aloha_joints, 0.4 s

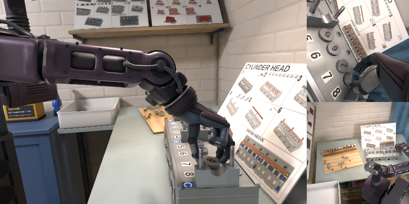R joints 90 134 -99 99 71 -45 4, 134 -656 99, -14 -20 -97, 82 -57 0, 28, tips 12 18 104, 20 58 105, 5 59 105, -8 36 47, -18 35 42. Torso joints 632. Base. Camera -203 -811 294, 74 64 -21, 65 -76 -5
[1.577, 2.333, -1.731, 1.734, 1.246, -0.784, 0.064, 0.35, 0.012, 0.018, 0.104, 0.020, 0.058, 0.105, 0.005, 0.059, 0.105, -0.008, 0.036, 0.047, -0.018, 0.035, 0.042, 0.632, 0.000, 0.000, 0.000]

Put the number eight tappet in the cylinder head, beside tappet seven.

[1.590, 2.328, -1.767, 1.725, 1.231, -0.760, 0.072, 0.17, 0.013, 0.034, 0.100, 0.020, 0.052, 0.103, 0.005, 0.051, 0.103, -0.008, 0.036, 0.047, -0.018, 0.035, 0.042, 0.632, 0.000, 0.000, 0.000]
